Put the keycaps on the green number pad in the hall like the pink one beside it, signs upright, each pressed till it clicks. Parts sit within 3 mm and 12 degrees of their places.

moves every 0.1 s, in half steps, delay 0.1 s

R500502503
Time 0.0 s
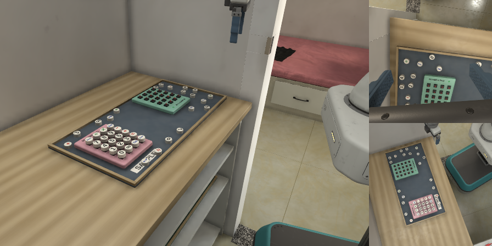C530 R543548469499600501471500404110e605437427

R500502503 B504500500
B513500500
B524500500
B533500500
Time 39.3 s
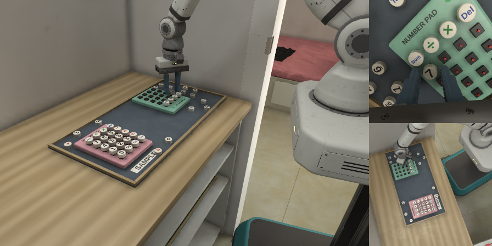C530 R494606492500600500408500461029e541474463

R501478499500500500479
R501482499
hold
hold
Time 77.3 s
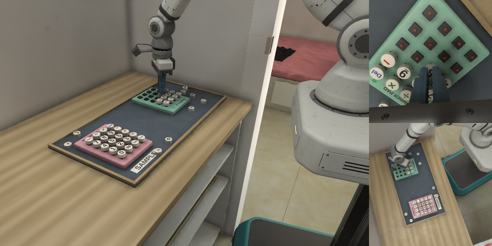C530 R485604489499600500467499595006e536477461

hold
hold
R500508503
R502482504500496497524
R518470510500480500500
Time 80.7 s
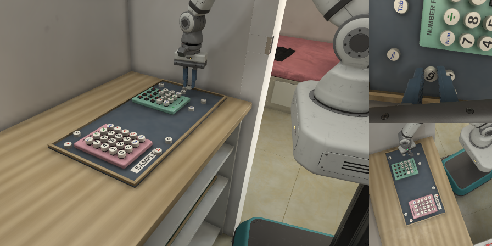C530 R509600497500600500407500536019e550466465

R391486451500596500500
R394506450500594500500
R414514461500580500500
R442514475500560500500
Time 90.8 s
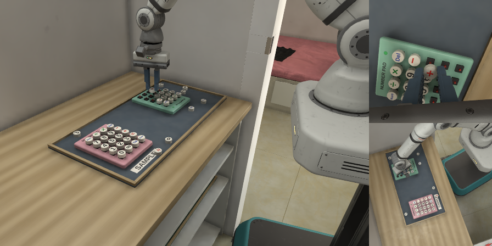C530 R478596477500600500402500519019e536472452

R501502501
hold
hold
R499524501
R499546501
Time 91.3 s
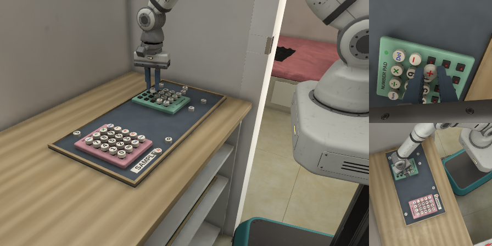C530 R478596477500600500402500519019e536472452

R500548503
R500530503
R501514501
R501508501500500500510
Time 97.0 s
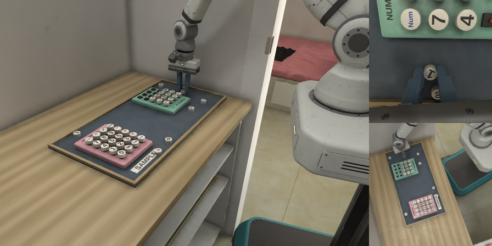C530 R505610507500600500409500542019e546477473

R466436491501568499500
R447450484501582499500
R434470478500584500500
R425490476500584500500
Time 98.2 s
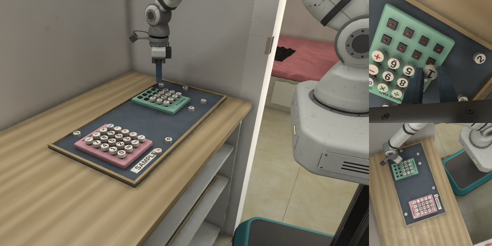C530 R482597499500600500493500600019e539477464

R503526503
R503548503
R503550503500498500500
R501532501
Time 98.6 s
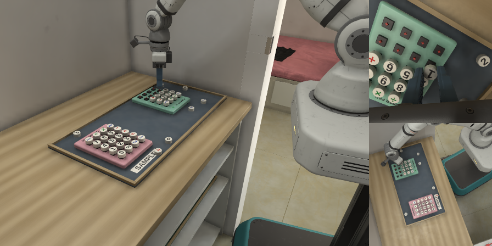C530 R482603499500600500493500600019e537479465

R501516501
R501510501500500500510
hold
hold
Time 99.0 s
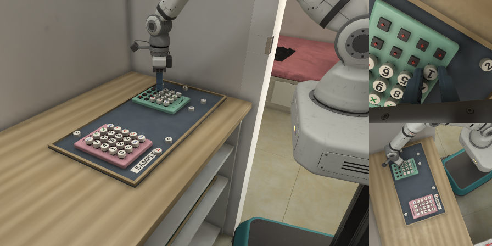C530 R482605499500600500493500600025e536481465

hold
R500498500
R499488501
R499478501
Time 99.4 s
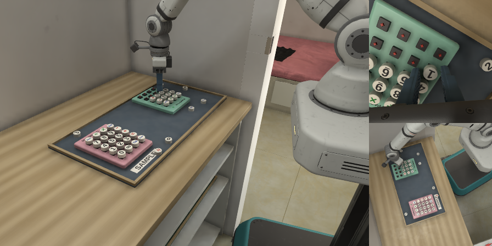C530 R482605499500600500493500600029e536481465

R500482503
hold
hold
R501502501500500500479
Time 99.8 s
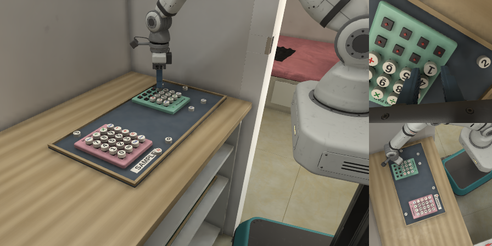C530 R482602499500600500493500600029e537479465

R501502501
hold
hold
hold
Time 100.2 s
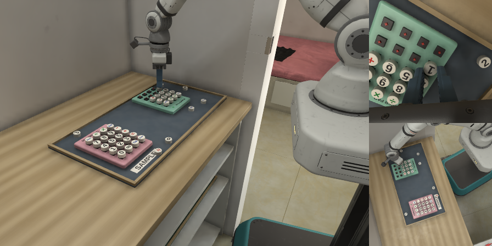C530 R482602499500600500493500600014e537479465

hold
R500504503
R500514503
R501526501
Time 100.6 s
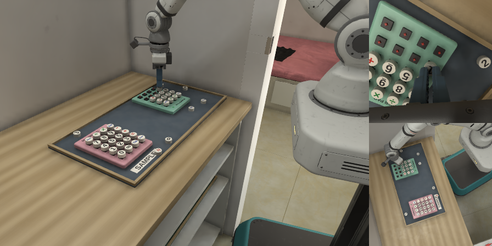C530 R482602499500600500493500600005e537479465

R501536501
R501538501
R501540501
hold
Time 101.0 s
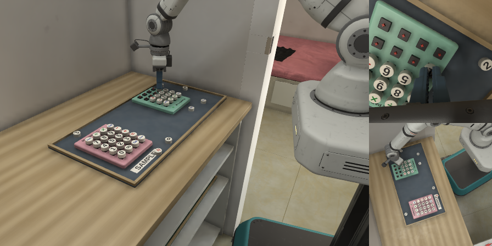C530 R482604499499600501493499600005e536481465

hold
R501508501
R502482504499498499525
R502472513499482499500
R503472524499460501500
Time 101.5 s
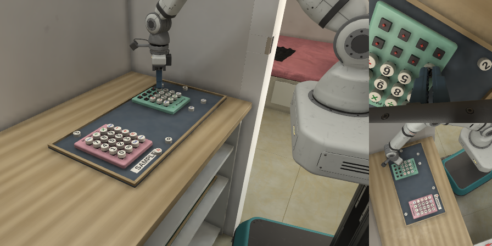C530 R482603499500600500491500600009e537480465

R501486541499438501500
R497496554499424501500
R500498559500418500500
R500500559500418500500
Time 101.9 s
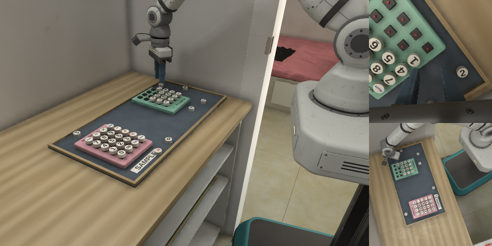C530 R482599507500600500450500586030e539480468

R500504559500418500500
R499510558499416501500
R501524550499416501500
R501538538500420500500
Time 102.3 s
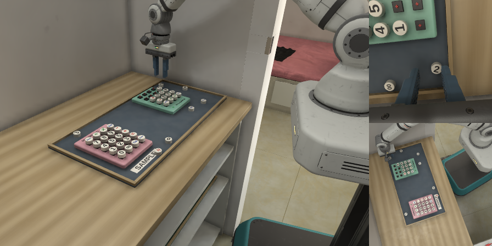C530 R482600519500600500411500545030e539486474

R501546523500438500500
R499540513501460501500
R500526506
R500510503500494500500
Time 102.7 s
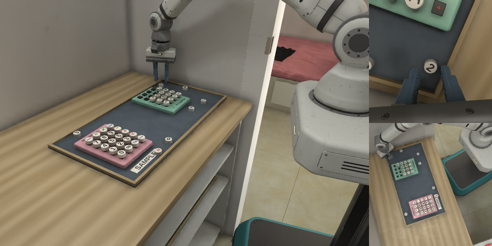C530 R482608523500600500400500508030e538493477

hold
hold
hold
R500512503
R500518503
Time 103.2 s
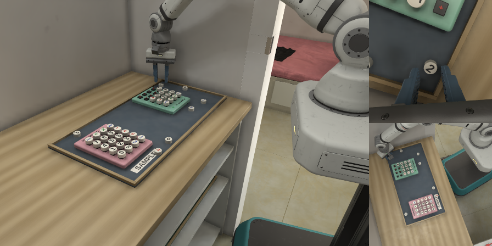C530 R482608523500600500400500507030e538494478

R500520503
R500514503500500500470
hold
hold
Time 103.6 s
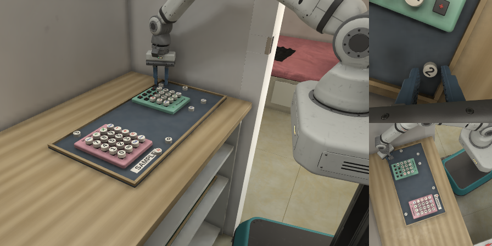C530 R482611523500600500400500507030e537496478

hold
hold
hold
R501500501
R500480500500492500500
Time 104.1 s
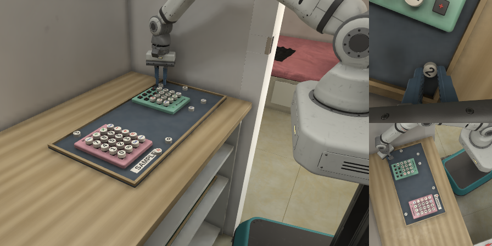C530 R482611523500600500400500507019e537496478

R500454497500478500500
R498436487499450501500
R496434475499424501500
R494450459500408500500
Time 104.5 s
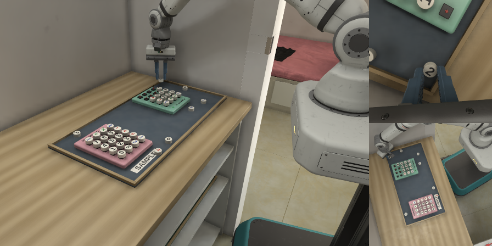C530 R482603522500600500400500491019e539490476

R493466448500406500500
R493484442499404499500
R493494442497406500500
R491502441497406500500
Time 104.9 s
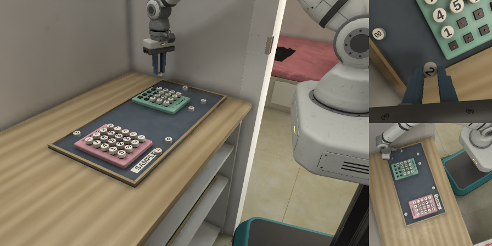C530 R481595512500600500426500433019e540481470

R491506441499406501500
R493508442500404500500
R494510444500408500500
R495510455500424500500
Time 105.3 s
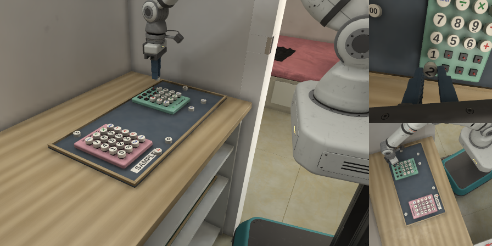C530 R479595500500600500482500402019e538477463

R496508469499444501500
R498504487499468501500
hold
hold
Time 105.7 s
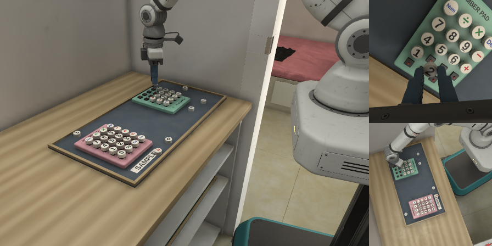C530 R478596493500600500524500403019e537476460

hold
R499526501
R499548501
R500550500
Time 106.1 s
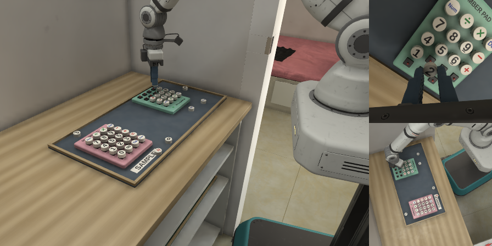C530 R478599493500600500525500403019e536477460

R501532501500498500500
R501516501
R500510503500500500510
R500506503500500500509
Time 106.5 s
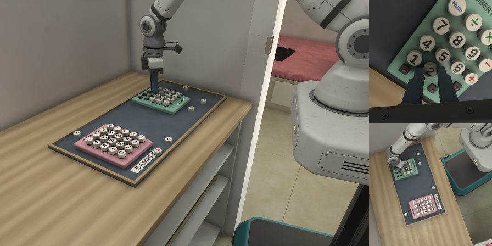C530 R478605493500600500525500403019e534481462

hold
hold
R501500501
R504490501
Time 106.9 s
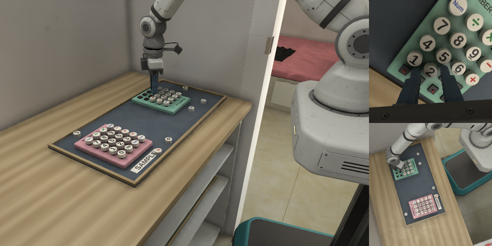C530 R478605493500600500526500403028e534481462

R506482503
R504484504
R503494503
hold
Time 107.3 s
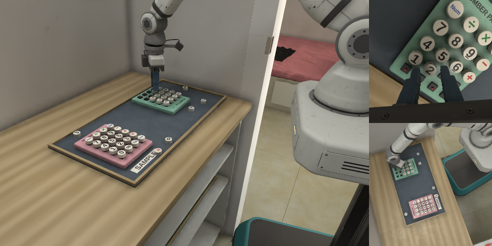C530 R478602493500600500525500403028e535479461

R501502501500500500480
hold
R500502503
hold
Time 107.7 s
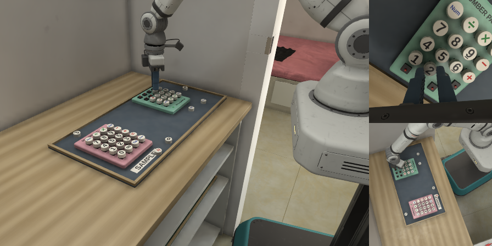C530 R479602493500600500525500403012e535479461

hold
hold
R501504501
R501514501
R501526501
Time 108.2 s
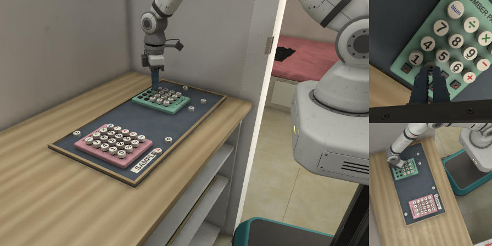C530 R479602493500600500525500403006e535479461

R500536503
R499538501
R499538501
hold
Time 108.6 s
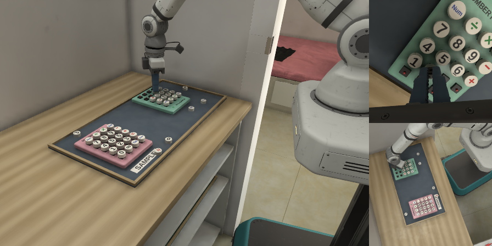C530 R479604493499600501525501403006e534481462

hold
R499508501
R497482500499504499524
R488470486500522500500
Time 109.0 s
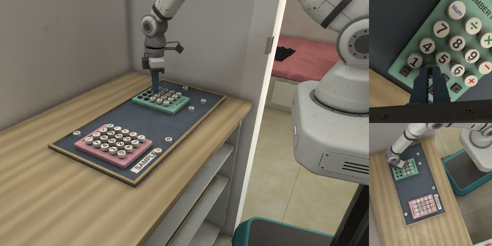C530 R479604493500600500525500403006e534481462

R476470467500544500500
R457480446500568500500
R443486432500584500500
R439486421500592500500
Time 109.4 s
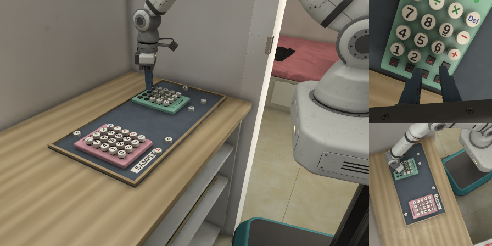C530 R472599485500600500491500400029e534478457

R440486420500594500500
R439492421500594500500
R438494423500592500500
R438498420500592500500
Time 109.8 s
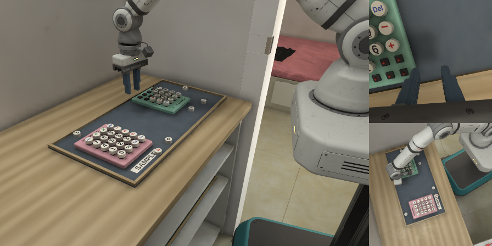C530 R460596469500600500433500426030e528479448

R439500421500594500500
R439506421500594500500
R436508421500594500500
R438512420500594500500
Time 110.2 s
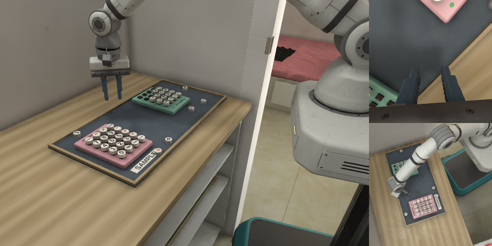C530 R447596452500600500402500481030e522484438

R439514421501594501500
R439516421501594501500
R441520422500594500500
R448532435500594500500
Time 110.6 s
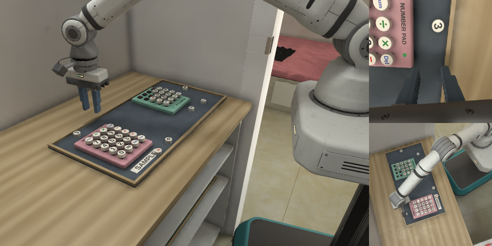C530 R434598436500600500410500544030e516493430

R462544452501590501500
R479546473500568503500
R491540486499542501500
R500524497499520501500
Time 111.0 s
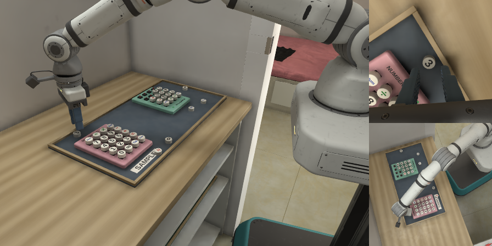C530 R427606427500600500446500584030e511505424

R501512501
hold
hold
R501510501
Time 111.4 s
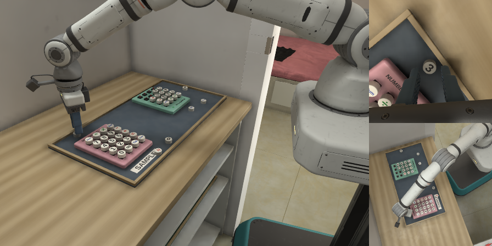C530 R427608427500600500451500587030e510508424

R503516500
R503518500
R501512501500500500470
hold
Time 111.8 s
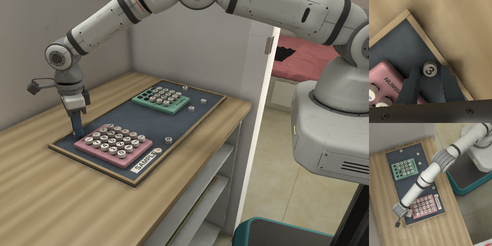C530 R427611427500600500451500587030e510509424

hold
hold
hold
hold
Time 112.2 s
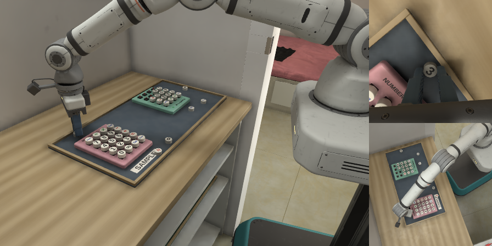C530 R427611427500600500451500587019e510509424

R501500501500498500500
R503478503500490500500
R506454508500478500500
R515434522500450500500
R529434537499422499500
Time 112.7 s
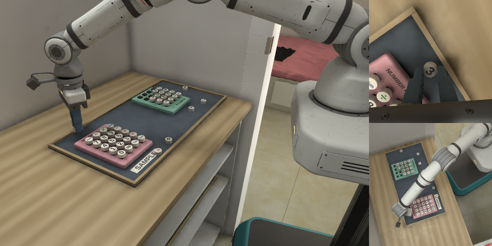C530 R428605427500600500442499581019e511506424

R541442553499408499500
R552456568499406499500
R558472576499404499500
R559484578499404499500
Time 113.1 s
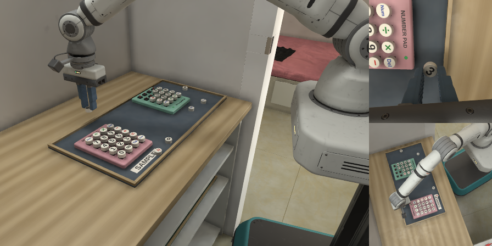C530 R436594438500600500405500532019e516492429

R559492575500404500500
R559494575500404500500
R561498576499402499500
R559502578499402499500
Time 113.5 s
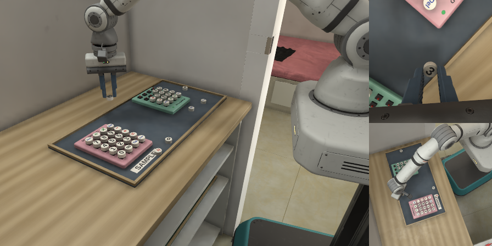C530 R448592453500600500406500466019e523482437

R558506576500404500500
R559508575500404500500
R558510576500404500500
R558514576499404499500
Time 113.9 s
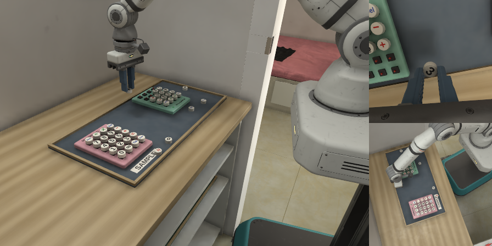C530 R460593468500600500447500415019e528478445

R558516576500404500500
R556516572499406501500
R544514559499422501500
R531510541500442500500
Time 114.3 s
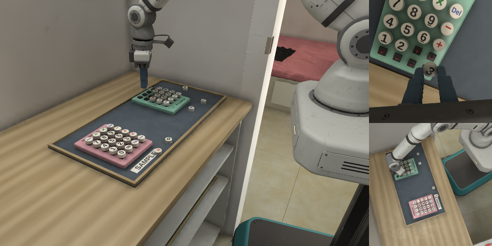C530 R471595483499600500509500400019e533476453

R517508520501468499500
hold
R503502503500498500500
hold
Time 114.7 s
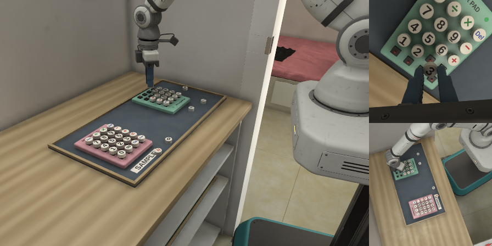C530 R474596486500600500529500404019e535476457

hold
R499526501
R499548501
R500550500
R499530501
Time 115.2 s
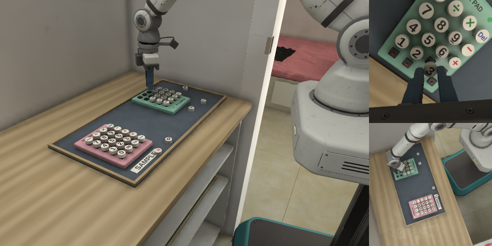C530 R474601486500600500529500404019e533479457

R501514501
R501508501500500500510
R500506503500500500509
hold
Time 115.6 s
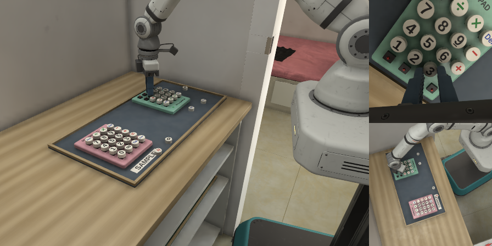C530 R474605486500600500529500404019e532481458

hold
R501500501
R504490501
R507482504
